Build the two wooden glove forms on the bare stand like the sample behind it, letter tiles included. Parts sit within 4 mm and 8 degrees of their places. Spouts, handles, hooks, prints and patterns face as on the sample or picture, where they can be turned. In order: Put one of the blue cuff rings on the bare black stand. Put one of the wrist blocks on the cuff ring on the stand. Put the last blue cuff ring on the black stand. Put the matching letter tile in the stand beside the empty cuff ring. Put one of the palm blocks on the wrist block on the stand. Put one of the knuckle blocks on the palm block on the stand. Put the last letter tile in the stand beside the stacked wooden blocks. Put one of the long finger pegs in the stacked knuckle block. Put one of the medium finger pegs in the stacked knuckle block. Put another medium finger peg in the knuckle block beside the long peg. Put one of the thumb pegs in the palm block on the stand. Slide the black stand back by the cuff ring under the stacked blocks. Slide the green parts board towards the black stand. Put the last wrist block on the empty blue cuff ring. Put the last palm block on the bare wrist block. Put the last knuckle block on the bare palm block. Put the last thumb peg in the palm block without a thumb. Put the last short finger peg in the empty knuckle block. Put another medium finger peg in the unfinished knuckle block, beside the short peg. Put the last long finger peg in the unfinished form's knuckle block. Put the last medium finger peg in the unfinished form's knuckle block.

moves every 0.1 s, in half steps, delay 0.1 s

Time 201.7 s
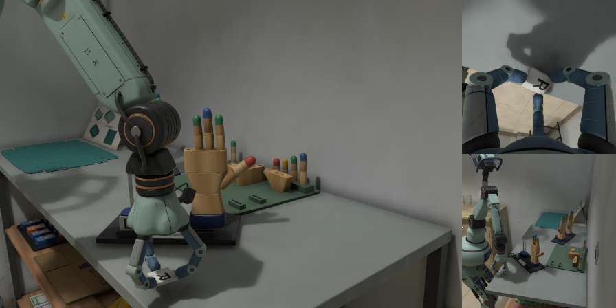C512 R469584404501600499555499416041t500470633i525513633m475513633e414454417

R500466502500498500500
R502440506500494500500
R504420510500490500500t500501499
R506404518500482500500i494499497
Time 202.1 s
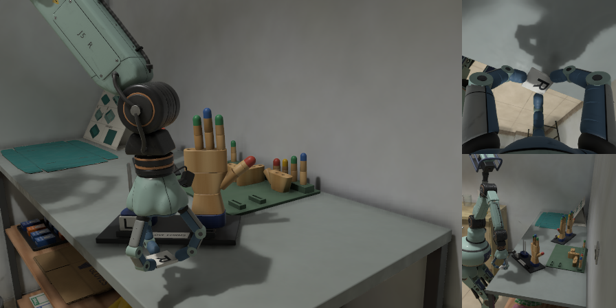C512 R469574405501600499557499418041t500470633i525513633m475513632e409451418

R506402526500472502500m505499498
R511410532500466502500
R513422534500464502500
R511434534500464500500
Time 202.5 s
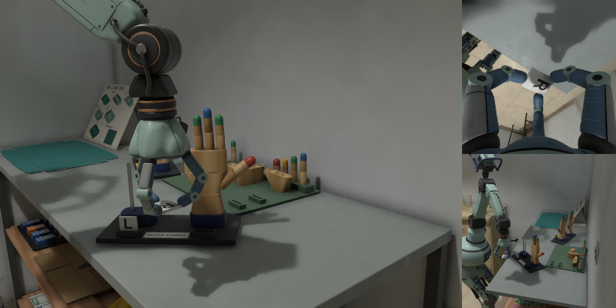C512 R471554411501600499574499432041t500470633i525513633m475513632e399444421

R511442536500464500500
R513448536500464502500
R513456534500462502500m506499498
R513460534500462500500
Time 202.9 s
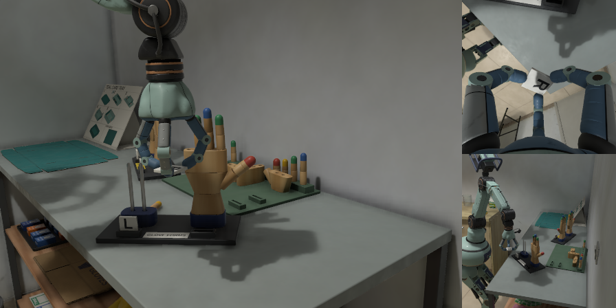C512 R474541419500600499589499455041t500470633i525513633m475513632e394442423

R511462534500464500500
R511464536502464500500
R513466536502464500500
R513468534500464500500
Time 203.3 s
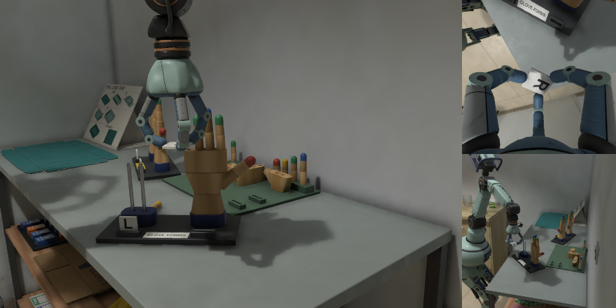C512 R476533426501600500598499482041t500470633i525513633m475513633e393442425

R511470534500462502500
R511472536500462502500
R513472534500464500500
R513472534502464500500i494500498
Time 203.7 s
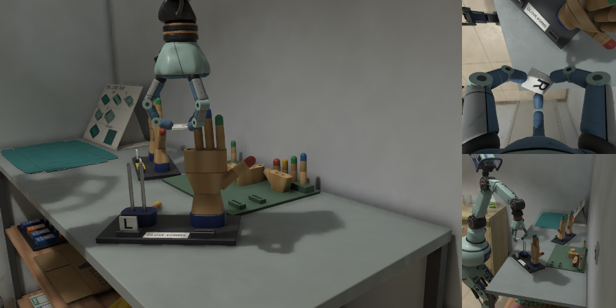C512 R479526434500600499599500511041t500470633i525513633m475513633e394442427

R511474534502464500500
R511476536500462500500
R513478536500462500500
R513478536500464500500
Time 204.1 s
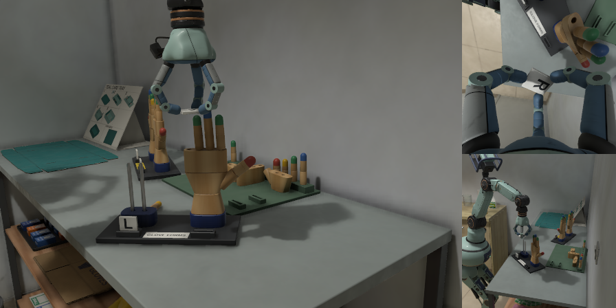C512 R481521442500600500592500539042t500471632i525513633m475513633e396444429

R511480534500464500500
R511482534500464500500
R511484536502462500500
R513484536502462500500
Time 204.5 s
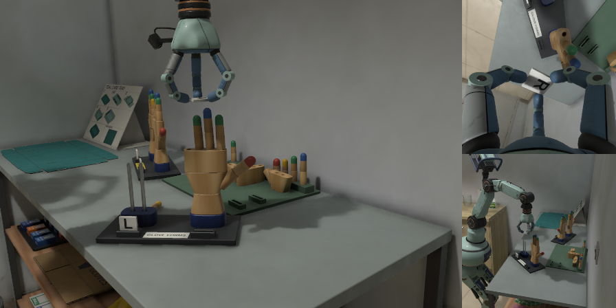C512 R483517448500600499580500560042t500471632i525513633m475513633e398445431

R511486534500464500500
R511488534500464500500
R511490536500464500500
R513492536500464500500
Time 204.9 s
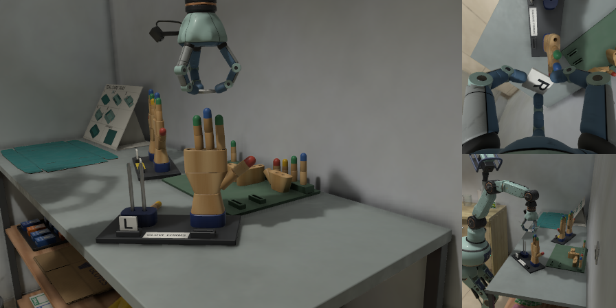C512 R486513457500600500557500582042t500471632i525514633m475513633e402448434

R513492536502464500500i494499497
R513494536502462500500
R511496534500462500500
R511500534500464500500m507499497
